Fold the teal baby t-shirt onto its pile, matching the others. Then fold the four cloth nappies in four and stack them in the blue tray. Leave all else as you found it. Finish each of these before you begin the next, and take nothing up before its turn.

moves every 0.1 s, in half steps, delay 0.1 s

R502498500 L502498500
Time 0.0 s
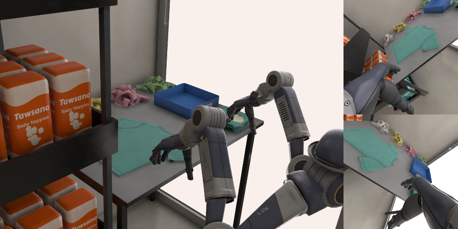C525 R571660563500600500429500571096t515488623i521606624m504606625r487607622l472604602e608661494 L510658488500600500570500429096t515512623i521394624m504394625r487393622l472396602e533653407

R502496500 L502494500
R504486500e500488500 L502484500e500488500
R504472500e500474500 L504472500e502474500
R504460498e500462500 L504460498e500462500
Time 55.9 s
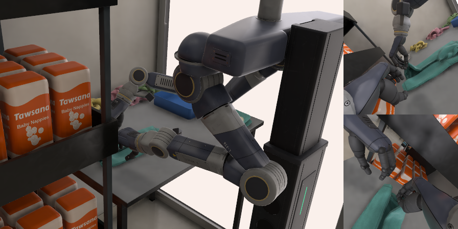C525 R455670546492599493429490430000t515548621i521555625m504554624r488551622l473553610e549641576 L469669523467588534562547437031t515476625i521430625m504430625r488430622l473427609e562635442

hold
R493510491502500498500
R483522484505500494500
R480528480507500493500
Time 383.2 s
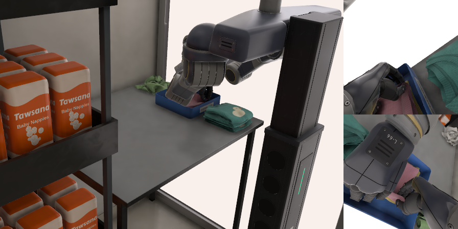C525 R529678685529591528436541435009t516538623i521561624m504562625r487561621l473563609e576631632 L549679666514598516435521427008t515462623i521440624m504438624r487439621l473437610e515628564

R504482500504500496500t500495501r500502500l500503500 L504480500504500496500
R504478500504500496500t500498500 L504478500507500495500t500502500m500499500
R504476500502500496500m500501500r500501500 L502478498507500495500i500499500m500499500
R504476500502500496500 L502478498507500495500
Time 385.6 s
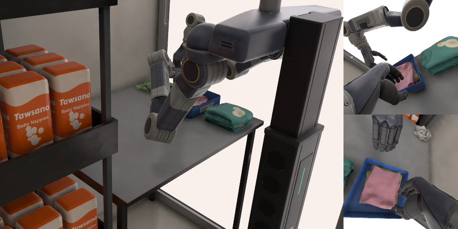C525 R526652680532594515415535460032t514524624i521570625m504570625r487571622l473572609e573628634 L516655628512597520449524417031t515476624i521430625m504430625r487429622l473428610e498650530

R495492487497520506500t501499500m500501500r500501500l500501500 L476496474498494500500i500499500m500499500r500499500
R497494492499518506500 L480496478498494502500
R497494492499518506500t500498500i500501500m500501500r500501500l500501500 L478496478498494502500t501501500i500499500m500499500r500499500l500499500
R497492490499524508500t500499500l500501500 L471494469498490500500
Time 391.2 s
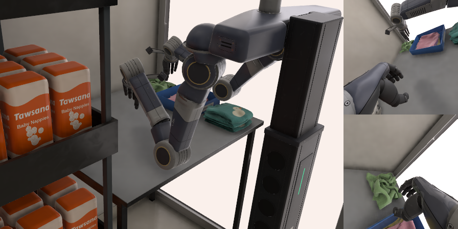C525 R501662690500599515496485599043t515518624i521576626m504576626r487576622l472578609e563642611 L474652588498598521507522403043t515482624i521424625m504424626r487424622l472422610e509658508

R477542508486506501500 L486506460510486501500
R481540508488504501500 L486506460510486501500
R487536505494502501500 L484506460510484501500
R498532500 L484506460510484503500
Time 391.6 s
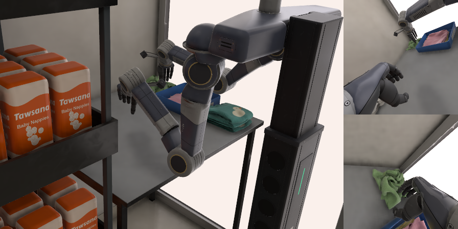C525 R496672692500600505499495600042t515518624i521575626m504575626r487576622l472578609e558636614 L470653580495596529518529406043t515482624i521424625m504424626r487424622l472422610e519660504

R502528498500500500500 L486504460510484503500
R502528498 L486506460510484503500
R502530498 L486506460510486503500
R502530498 L486506460510486503500
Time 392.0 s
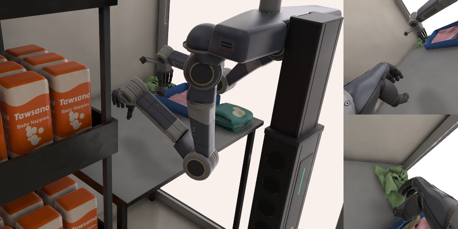C525 R496678692500600505500495600042t515518624i521575626m504575626r487575622l472578609e558636614 L466654571489593535528537411043t515482624i521424625m504424626r487424622l472422610e531661501

R502530500 L486506460510484505500
R502526500 L486506460510484505500
R504516498 L486506462510484503500
R502506498 L487506465508486503500
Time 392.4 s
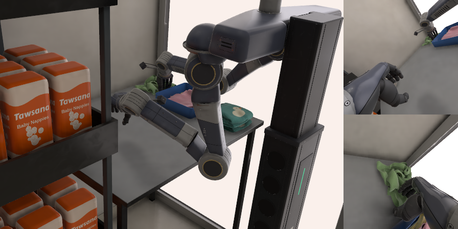C525 R496685692500600505500495600042t515518624i521575626m504575626r487575622l472578609e559637614 L463656563482590540537544418043t515482624i521424625m504424626r487424622l472422610e542659500

L492504477504492502500
hold
Ri499500500m500501500
Rt500503501i500497500m500498500r500498500l500497500
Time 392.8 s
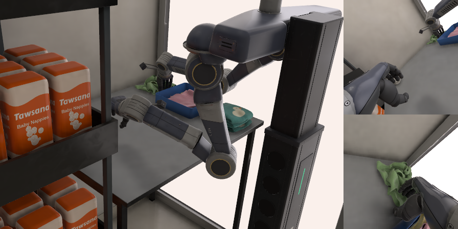C525 R496685692500600506500494600042t515518624i521575626m504575626r487575622l472578609e559637614 L461656559479588542540547421043t515482624i521424625m504424626r487424622l472422610e546658501

Rt501505499m500498499r500493500l500493500
Rt500502500i500498500m500498500r500498500l500498500
hold
Rt500502501i500497500m500497501r500499500l500499500
Rt501507499i500495499m500499500r500495500l500495500
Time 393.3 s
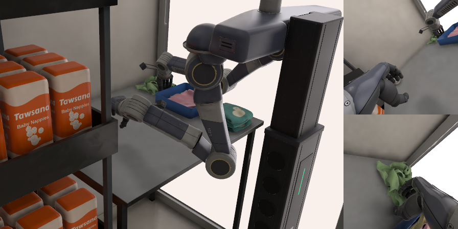C525 R496685692500600506500494600037t515521624i521573625m504573625r487573622l472574609e559637614 L461656559479588542540547421043t515482624i521424625m504424626r487424622l472422610e546658501

Rt501516496i500491498m500496499r500494500l500494500
Rt502521494i500488497m500494498r500495500l500495500
hold
Rt501511497i500492499m500495499r500497500l500497500
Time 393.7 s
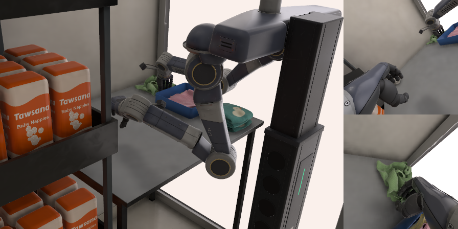C525 R496685692500600505500495600011t517539620i521562623m504567624r487566622l472568609e559637614 L461656559479588542540547421043t515482624i521424625m504424626r487424622l472422610e546658501

Rm500496500r500496500l500496500
Rt500505499i500494499m500496500
Rt500506498i500493498m500496500r500496500l500496500
Rr500496500l500497500
Rt500507498i499492498m500496500r500496500l500497500
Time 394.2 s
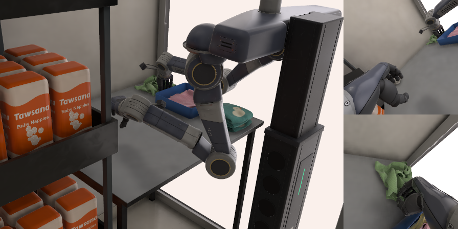C525 R496685692500600505500495600001t517544619i521559624m504562624r487562622l472563609e559637614 L461656559479588542540547421043t515482624i521424625m504424626r487424622l472422610e546658501

Rl500497500
Rt500508497r500498500
Rt501509497i500490497m501496499r500497500l500497500
Rt501510497
hold
Rt500511496i499489497m500496499r500498500l501498500
